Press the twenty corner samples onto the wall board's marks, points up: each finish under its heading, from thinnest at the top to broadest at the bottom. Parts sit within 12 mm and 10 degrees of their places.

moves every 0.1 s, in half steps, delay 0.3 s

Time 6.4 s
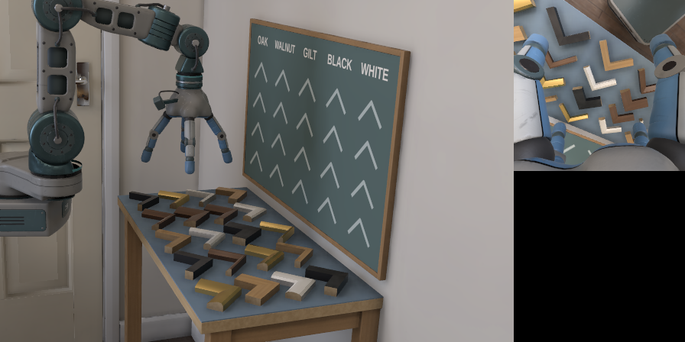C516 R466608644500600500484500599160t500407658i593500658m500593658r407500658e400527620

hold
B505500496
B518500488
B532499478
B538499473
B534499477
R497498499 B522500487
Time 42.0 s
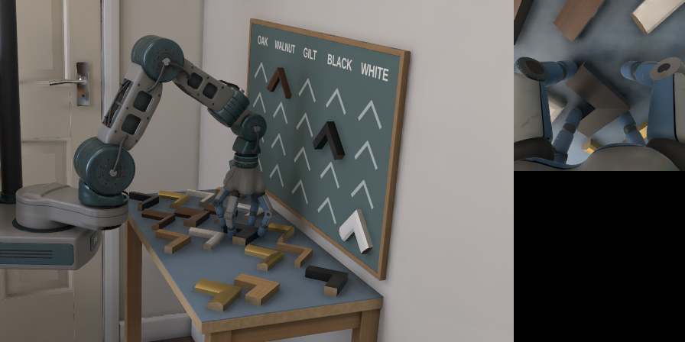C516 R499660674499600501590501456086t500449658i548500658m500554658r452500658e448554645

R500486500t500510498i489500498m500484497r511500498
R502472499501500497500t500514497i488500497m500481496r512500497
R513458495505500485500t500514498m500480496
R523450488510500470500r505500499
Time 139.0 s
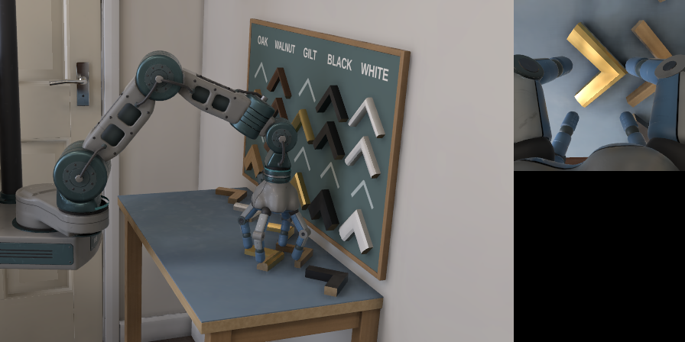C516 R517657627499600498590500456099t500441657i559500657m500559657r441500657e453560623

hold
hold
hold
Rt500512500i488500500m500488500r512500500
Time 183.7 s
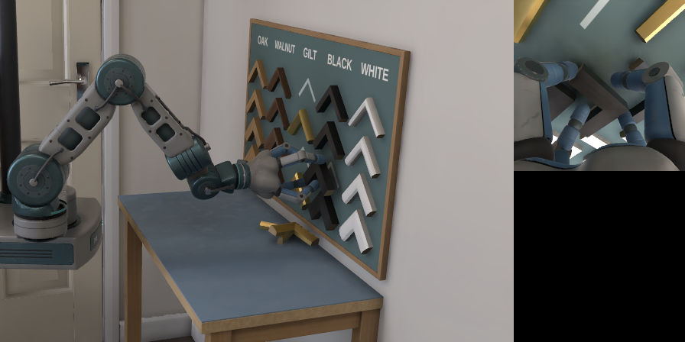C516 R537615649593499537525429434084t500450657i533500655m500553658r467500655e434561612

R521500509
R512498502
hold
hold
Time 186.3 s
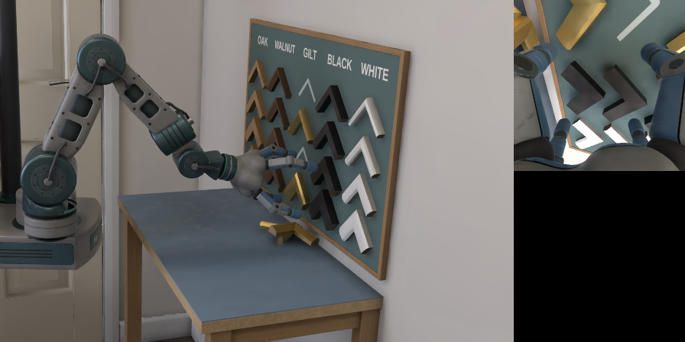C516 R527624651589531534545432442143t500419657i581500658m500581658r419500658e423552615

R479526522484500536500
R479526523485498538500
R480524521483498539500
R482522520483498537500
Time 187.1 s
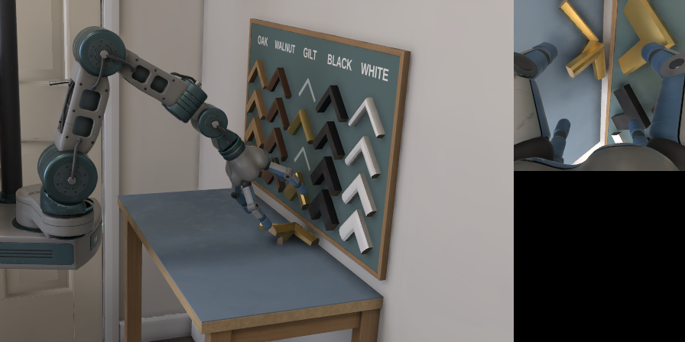C516 R517637659556580522579456457143t500419657i581500657m500581658r419500658e423548620

R487518522484498536500
R490520523484498536500
R492524523484500536500
R498532522484500536500
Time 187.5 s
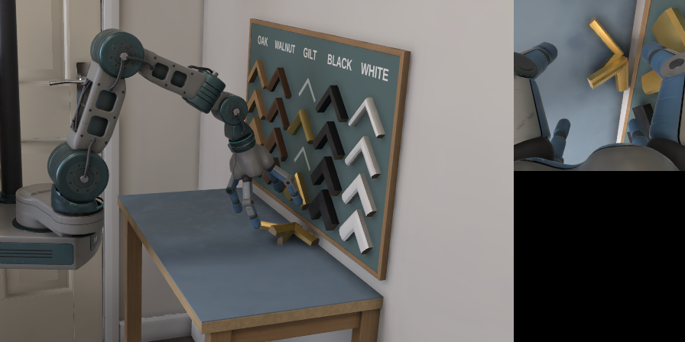C516 R513641664533594513589475461143t500419657i581500657m500581658r419500658e432550627

R506542526484498536500e581544551
R510538520488498529500
R506520509
R501504502499500503500
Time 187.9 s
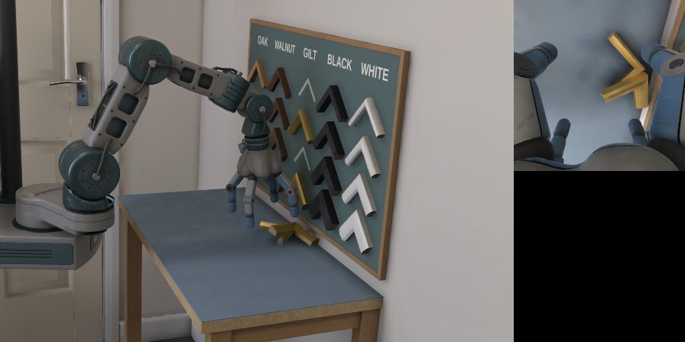C516 R512648669507600503593495464143t500419657i581500657m500581658r419500658e447556637

hold
hold
hold
hold
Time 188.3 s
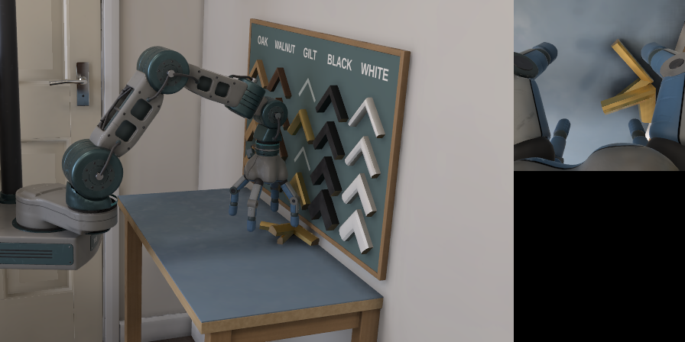C516 R512650670500600500593500464143t500419657i581500657m500581658r419500658e452559640

R500520500
R500540500
R499548498
R497540499
R488524496
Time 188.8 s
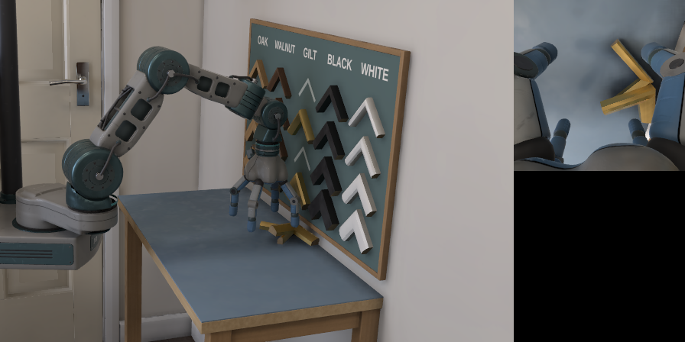C516 R512653670500600500593500464143t500419657i581500657m500581658r419500658e453560640

R476510494
R463500493
R451498492
R442498489
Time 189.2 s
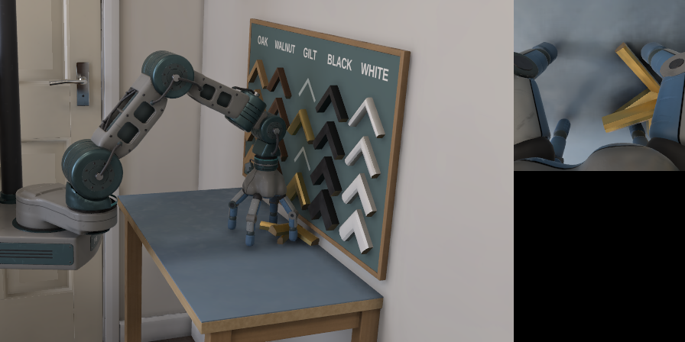C516 R511660669500600500593500464143t500419657i581500657m500581658r419500658e453561640

R436498487
R432500486
R430500487
R437500489
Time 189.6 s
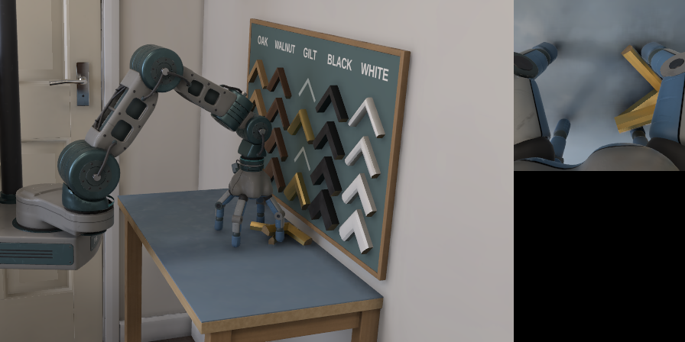C516 R500660667501600500593499464144t500419657i581500657m500582658r419500658e445556637

R451498490
R476488494
R497474497
R508450499
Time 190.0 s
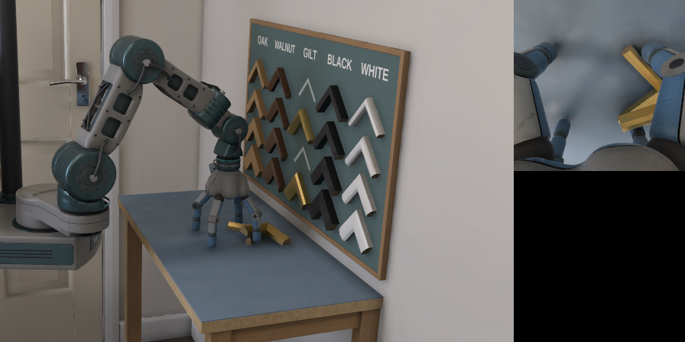C516 R488660665501600500593499464144t500419657i581500657m500582658r419500658e437553634

R508436499
R504454499
R502482499
hold
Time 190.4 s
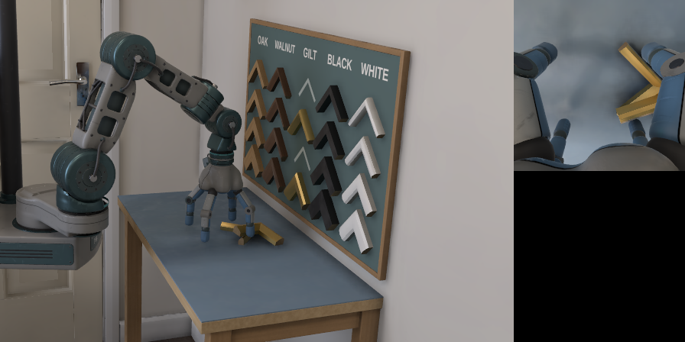C516 R486653664501600500593499464144t500419657i581500657m500582658r419500658e432550630

hold
hold
hold
R507492501501486504500t500506500i494500500m500495500r505500500
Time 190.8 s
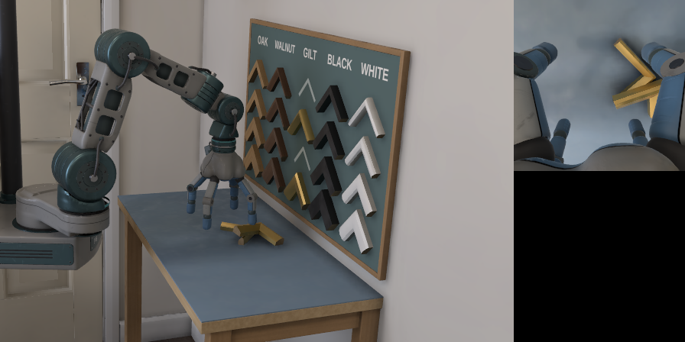C516 R486648664500600500593500464144t500419657i581500657m500582658r419500658e431550630

R514484503504470505500t500512500i488500500m500489500r511500500
R519484503507462506500t500512500i488500500m500489500r511500500
R520488503507462506500t500512500i488500500m500489500r511500500
R525492503505462507500t500512500i488500500m500489500r511500500
R525496503504462505500t500505500i490500500m500489500r511500500
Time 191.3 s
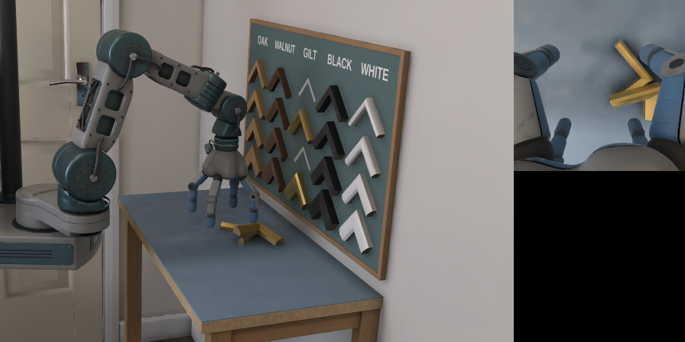C516 R487647664498600501596502474134t500424657i577500657m500578658r423500658e432550630

R525496503504462505500t500505500i495500500m500496500r504500500
R524496501507464506500i496500500m500496500r504500500
R526498500507464506500i497500500
R526498500505462507500t500506500i491500500m500491500r509500500
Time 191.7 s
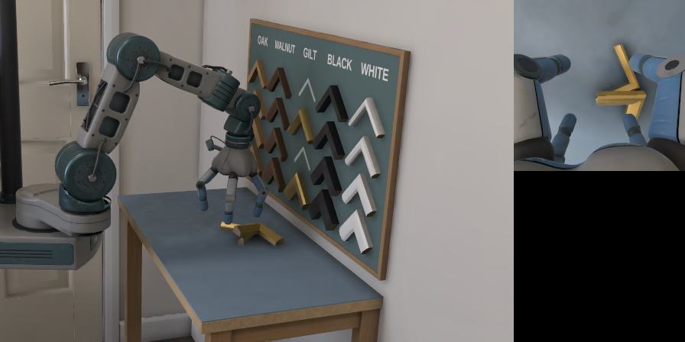C516 R492645665493600504600507505105t500438657i561500657m500563658r438500658e439552631

R524498501504462505500t500502500i498500500m500498500r502500500e536524505
R526502500506464504500t500499500i501500500m500499500
R525504497507464506500
R524510501505462507500
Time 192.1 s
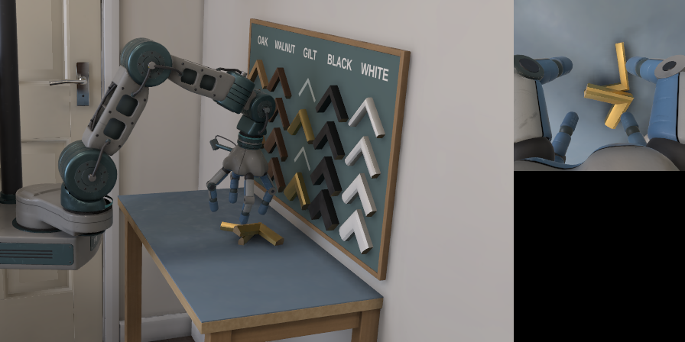C516 R498644665487599506594511533096t500443657i556500658m500558658r443500658e446556632

R522520502505462507500
R520526501506466504500
R513518501503480503500
R505506502
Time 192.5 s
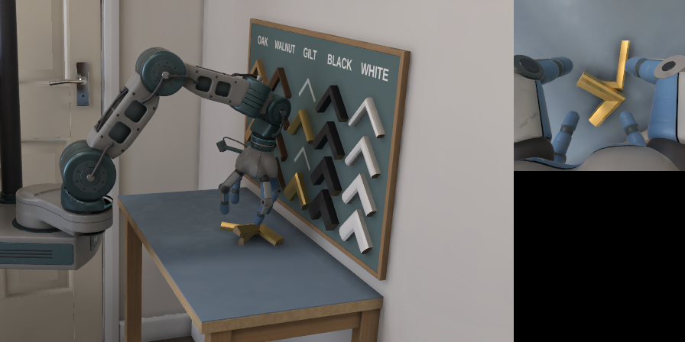C516 R503646665481598505581513558098t500441657i558500658m500558658r442500658e454561634

R500500500500498500500
R499500498
hold
R503506501
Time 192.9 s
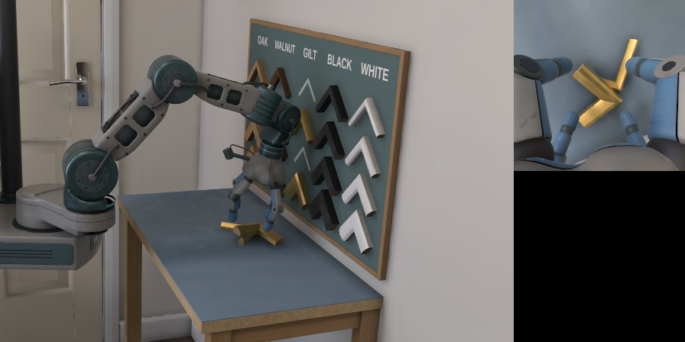C516 R505649665478597505573513568098t500441657i558500658m500558658r442500658e457563634

R506516500499500498500
R504528500
R498534501
R494528502
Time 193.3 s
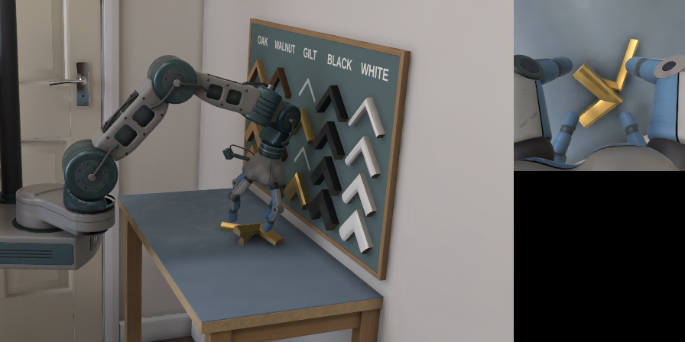C516 R505649665478598505572513568098t500441657i558500658m500558658r442500658e458564635

R496514500
hold
R500500500
hold
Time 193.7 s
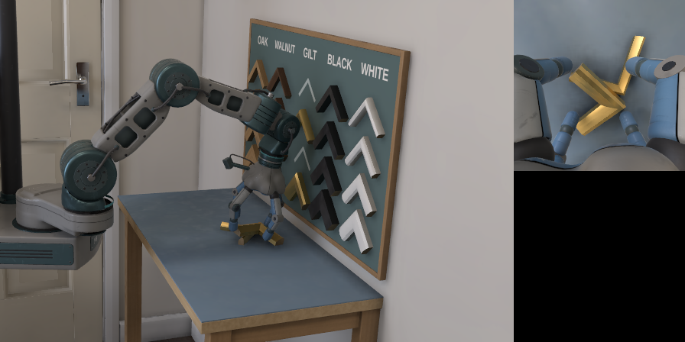C516 R505655665479598504572513568098t500441657i558500658m500558658r442500658e458565635

Rt500506500i494500500m500494500r506500500
R501500502t500512500i488500500m500488500r512500500
R501500502500502500500t500512500i488500500r512500500
R501500502t500501500i498500500m500498500r502500500
Rt500503499i496500499m500492498r504500499
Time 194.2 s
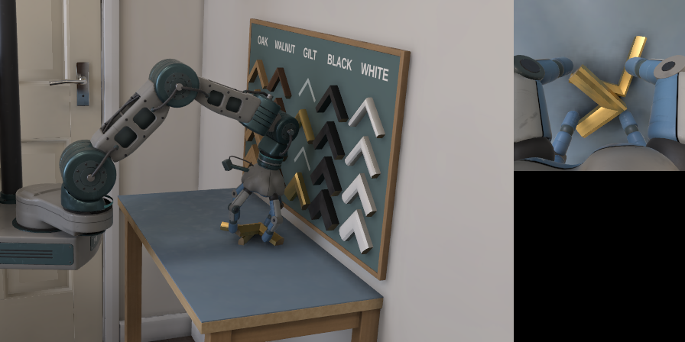C516 R505656665479598504572513568088t500446658i554500658m500554658r446500658e458565635

Rt500507498i491500497m500485496r509500497
R500498500t500510498i487500497m500483496r513500497
R497486499t500514498i487500497m500481497r513500497
R496474500
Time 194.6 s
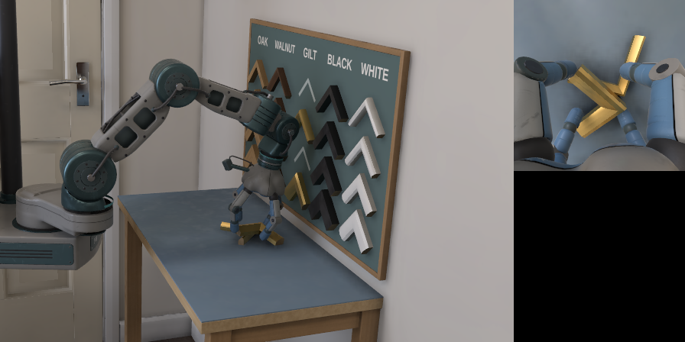C516 R505656666479598504573513567085t500447657i546500657m500552657r454500657e458565635

R499468507510508492500
R502466516519516484500t500512498i499500500
R502466521524520480500
R503466523524522480500
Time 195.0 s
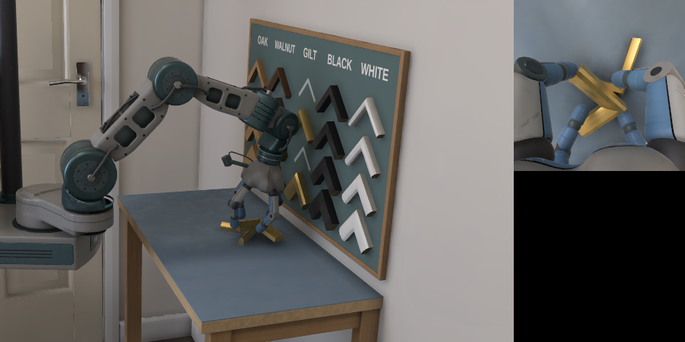C516 R504652666480598505573512567084t500449657i534500654m500553658r466500654e457564635

R503470523526522479500
R504474520526520479500
R504480520526520479500
R506482519524520480500
